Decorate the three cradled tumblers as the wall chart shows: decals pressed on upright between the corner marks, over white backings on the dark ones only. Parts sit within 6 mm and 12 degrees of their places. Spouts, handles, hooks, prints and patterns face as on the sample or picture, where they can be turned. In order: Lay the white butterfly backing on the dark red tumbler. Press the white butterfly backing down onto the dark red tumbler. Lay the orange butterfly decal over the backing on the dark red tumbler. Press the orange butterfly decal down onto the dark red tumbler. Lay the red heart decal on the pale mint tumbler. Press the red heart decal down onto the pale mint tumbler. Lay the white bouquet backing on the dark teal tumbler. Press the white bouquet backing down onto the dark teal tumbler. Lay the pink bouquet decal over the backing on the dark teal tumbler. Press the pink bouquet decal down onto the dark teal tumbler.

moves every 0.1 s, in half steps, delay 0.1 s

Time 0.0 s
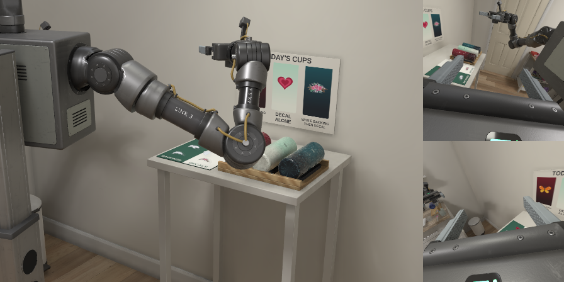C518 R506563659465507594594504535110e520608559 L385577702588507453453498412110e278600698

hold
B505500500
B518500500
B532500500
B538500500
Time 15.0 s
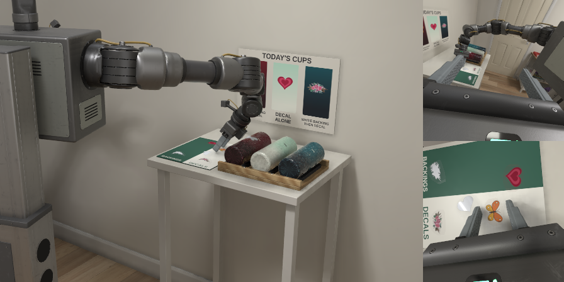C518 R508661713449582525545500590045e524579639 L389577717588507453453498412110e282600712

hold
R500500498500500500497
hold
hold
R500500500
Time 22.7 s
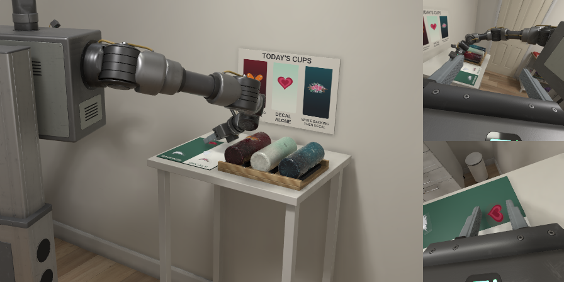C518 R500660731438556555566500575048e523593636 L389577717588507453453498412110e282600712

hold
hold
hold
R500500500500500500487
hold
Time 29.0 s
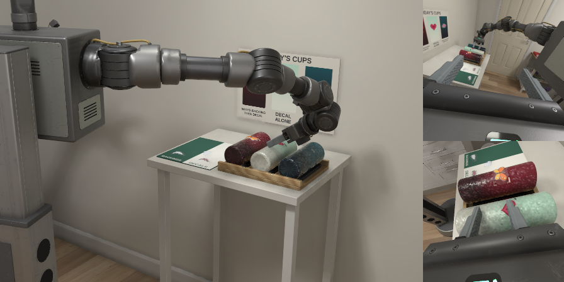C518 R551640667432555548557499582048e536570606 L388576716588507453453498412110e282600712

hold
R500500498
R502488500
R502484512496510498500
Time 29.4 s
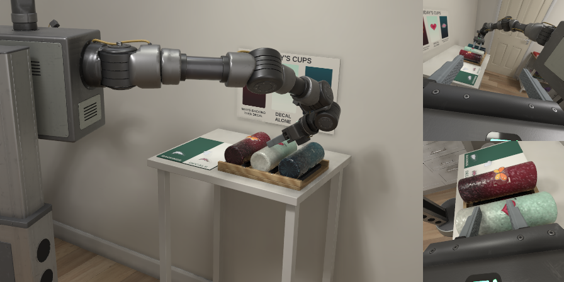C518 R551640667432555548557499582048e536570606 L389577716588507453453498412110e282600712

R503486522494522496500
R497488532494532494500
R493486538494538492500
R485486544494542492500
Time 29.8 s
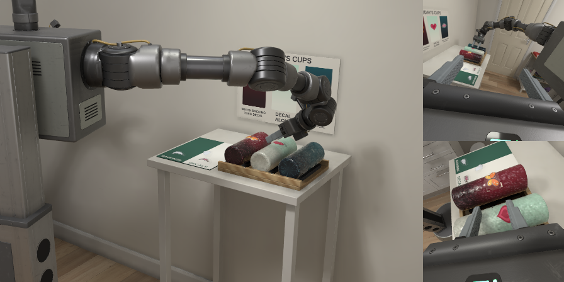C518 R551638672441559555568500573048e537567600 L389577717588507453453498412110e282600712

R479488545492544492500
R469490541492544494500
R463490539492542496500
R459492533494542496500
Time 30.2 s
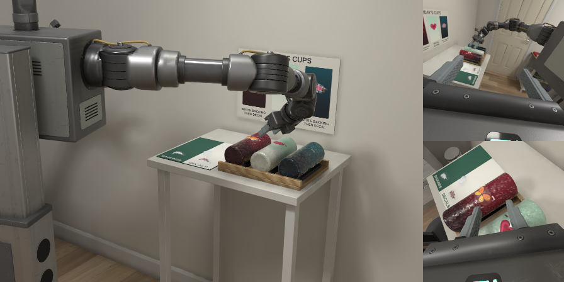C518 R547636680461564566586500551048e537568585 L389577717588507453453498412110e282600712

R457496531494542496500
R457498527494544496500
R455498525494542498500
R453498523492542498500
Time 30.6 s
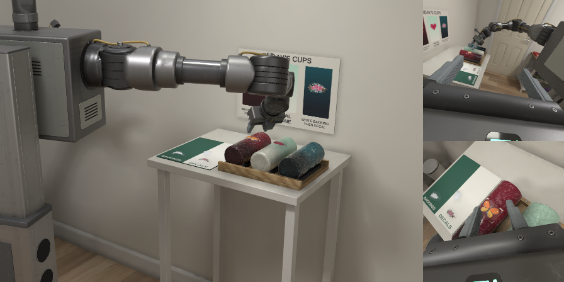C518 R539635686481568571597500525048e536568579 L389577717588507453453498412110e282600712

R453500521492542498500
R453502521492542500500
R453504519494542500500
R451504519494542500500
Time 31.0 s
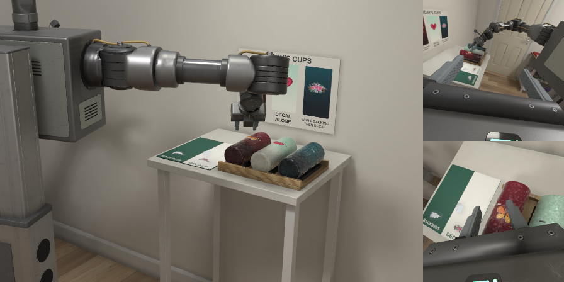C518 R529635690501572570600500498048e536567581 L389577717588507453453498412110e282600712

R452504517494542500500
R452504515492542502500
R450506515492542502500
R450506515494544502500e490480628
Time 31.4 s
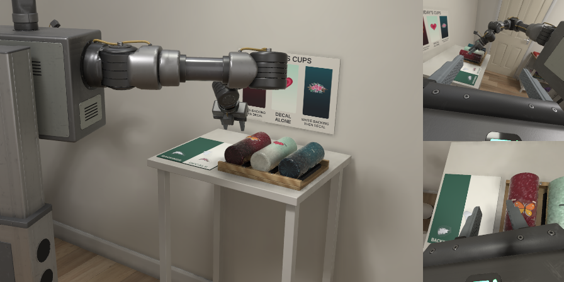C518 R520636693519575564596500471048e537567593 L389577716588507453453498412110e282600712

R450506515494544502500
R450508513494542502500
R448508514494542502500e445448676
R450510511496542502500e425432676
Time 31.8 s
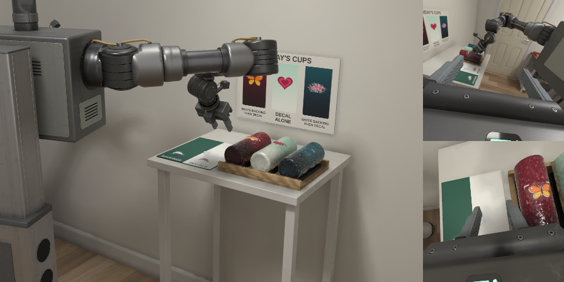C518 R510637695534577554584501446048e534563619 L389577717588507453453498412110e282600712

R452506511496544500500e405424673
R452510507496544502500e391432655
R452510507496546502500e378438642
R452512505496546502500e377446620
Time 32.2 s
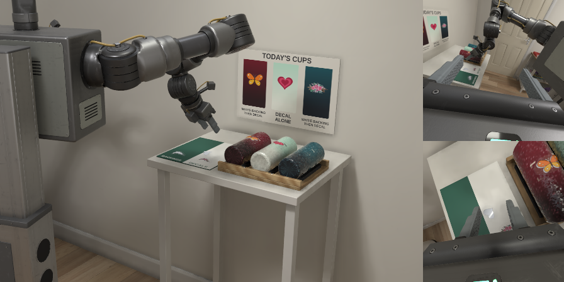C518 R501639698546578542566501425048e518551650 L389577717588507453453498412110e282600712

R452512507496544502500e379456600
R450514507496544504500e390470579
R450516507498544504500e394482567
R450518505498544504500e408492555
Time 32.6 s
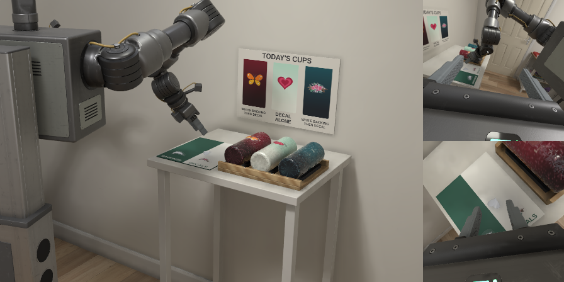C518 R491641699554580525542500409048e495542669 L389577717588507453453498412110e282600712

R452520505498542502500e417504546
R452522505498542502500e427508538
R452526503500542502500e425516536
R456530503500542502500e437524530
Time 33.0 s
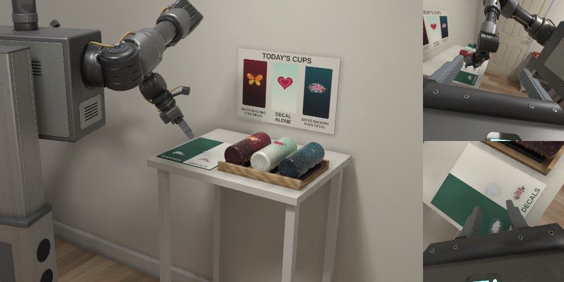C518 R482645700558581509515500401048e478542679 L389577717588507453453498412110e282600712

R458534503500542502500e451534525
R466536503500540502500
R474536501500540502500
R486532498500536502500
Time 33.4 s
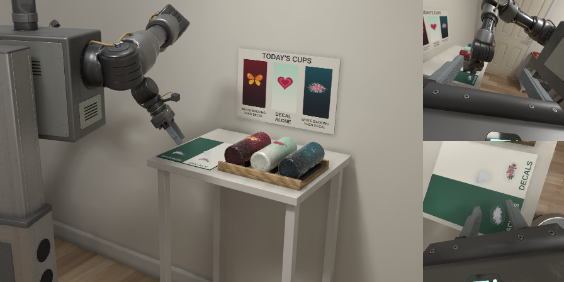C518 R475652700557582493487500401048e467548684 L389577717588507453453498412110e282600712

R492526498500532502500e484528508
Re488510504
R500506498500508500500
hold
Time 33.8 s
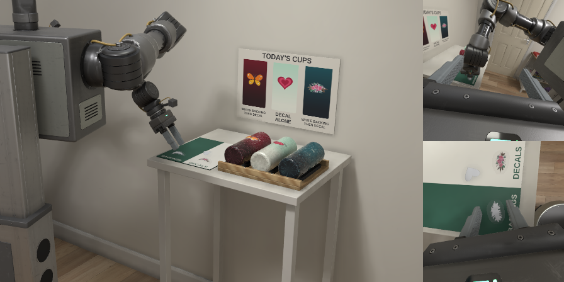C518 R473656700554582483470500405048e464554686 L389577717588507453453498412110e282600712

hold
hold
hold
R500510500
R500518500
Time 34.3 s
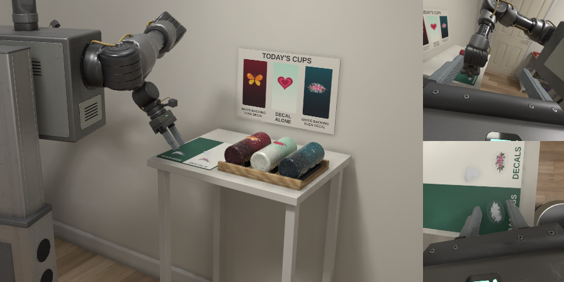C518 R473656700554582482470500405048e464554686 L389577717588507453453498412110e282600712

R500524500
R502518502
R500514500
R500506500
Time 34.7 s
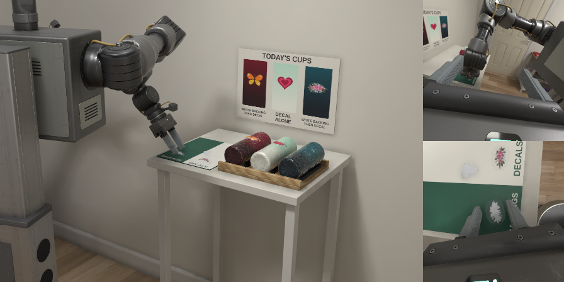C518 R473660700555582482470500405048e464557686 L389577717588507453453498412110e282600712

hold
hold
R500500500500500500487
hold
hold
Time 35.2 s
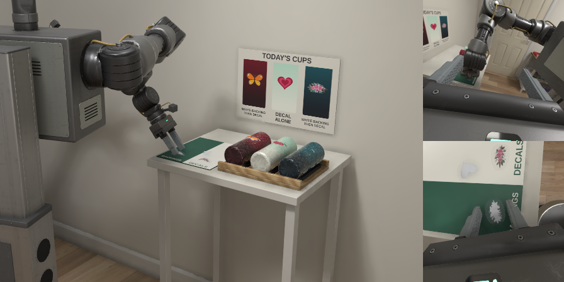C518 R473661700555582482470500405048e464558686 L389577717588507453453498412110e282600712

hold
R500500500500500500497
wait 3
R508482512500502500500
R521464523500504500500
R545442529502506500500
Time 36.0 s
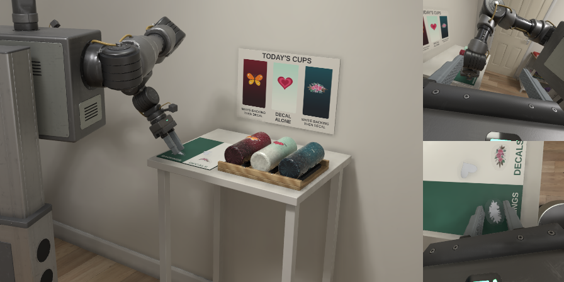C518 R474660701554582482469500405037e464557686 L389577717588507453453498412110e282600712

R567434520500508500500
R590434503500508500500e557444472
R604442487500508500500e567448466
R611452471500508500500e579454458
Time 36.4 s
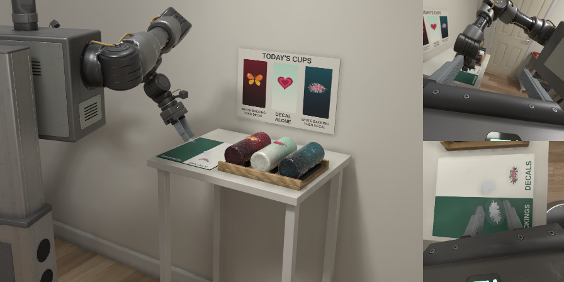C518 R485648705554582480465500406037e471549683 L389577717588507453453498412110e282600712

R613458461500508500500e581462454
R613468453500508500500e581468450
R611472451500506500500
R612476445500508500500
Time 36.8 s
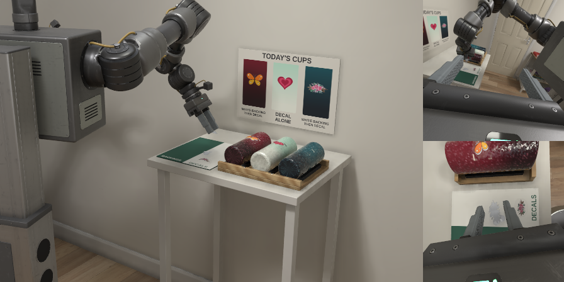C518 R506640699552582477460500408037e486541675 L389577717588507453453498412110e282600712

R610480443500508498500
R610484441500508498500
R608486439500508500500
R606488437500508500500
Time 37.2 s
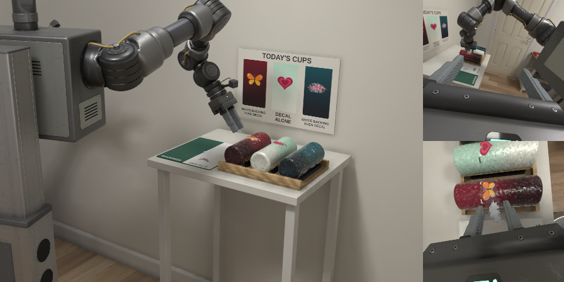C518 R527636688551582475456500410037e501538663 L389577717588507453453498412110e282600712

R606490435500508500500
R606494435500506498500
R606496435500506498500
R606500433500508498500
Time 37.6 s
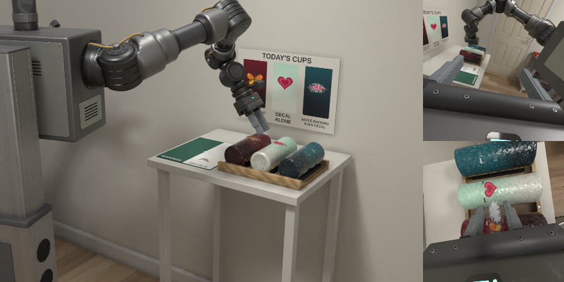C518 R548635676550582472451500413037e515540649 L389577717588507453453498412110e282600712

R604502433500508500500
R596508435500508500500
R584510444500506500500
R565516456500506498500e525538465
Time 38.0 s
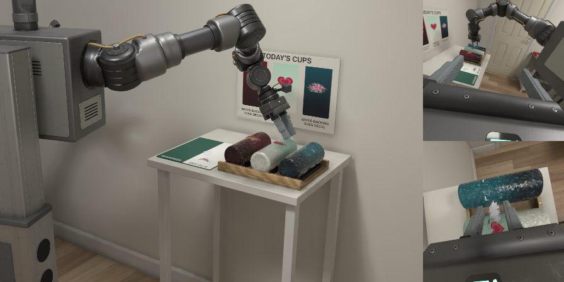C518 R568635664548582470447500415037e524544637 L389577717588507453453498412110e282600712

R545518471500506498500e517536475
R524514483e510524488
Re504510496
hold
